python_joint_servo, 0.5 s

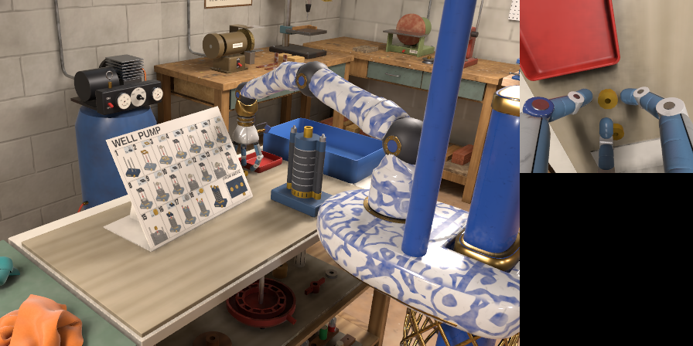R joints 12 71 1 45 -2 63 -150, 682 -132 49, 0 -1 -100, -75 66 0, 39, tips 0 -27 146, 24 14 147, -24 14 147. Torso joints 578. Base. Camera -424 1081 737, 60 -70 -40, -75 -66 4
arm.servo_j([0.214, 1.243, 0.018, 0.790, -0.028, 1.108, -2.617])
arm.gripper.move(0.039)
arm.move_thumb(0.000, -0.027, 0.146)
arm.move_index(0.024, 0.014, 0.147)
arm.move_middle(-0.024, 0.014, 0.147)
torso.move(0.578)
base.move(0.000, 0.000, 0.000)

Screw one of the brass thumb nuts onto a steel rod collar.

arm.servo_j([0.210, 1.270, 0.020, 0.799, -0.031, 1.071, -2.611])
arm.gripper.move(0.028)
arm.move_thumb(0.000, -0.019, 0.146)
arm.move_index(0.017, 0.010, 0.147)
arm.move_middle(-0.017, 0.010, 0.147)
